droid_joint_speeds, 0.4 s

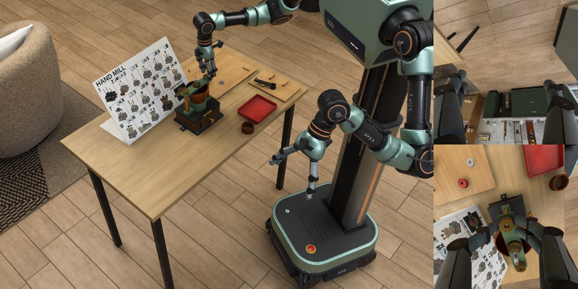R joints 4 37 93 37 -97 -100, 438 -439 214, 0 0 -100, -21 98 0, 30, tips 0 -24 146, 12 23 147, -12 23 147. L joints 7 36 133 31 -108 -58, 470 333 411, 44 8 -89, -18 98 0, 126, tips 0 75 145, 12 -74 147, -12 -74 147. Torso joints 920. Base. Camera 937 993 1382, -24 -64 -73, -93 37 -2

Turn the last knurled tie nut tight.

[0.01, -0.04, -0.07, -0.03, 0.05, -2.18, 0.85, 0.000, 0.012, 0.000, 0.000, -0.016, 0.000, 0.000, -0.016, 0.000, 0.00, 0.00, 0.00, 0.00, 0.00, 0.00, 0.00, 0.000, 0.000, 0.000, 0.000, 0.000, 0.000, 0.000, 0.000, 0.000, 0.000, 0.000, 0.000, 0.000]
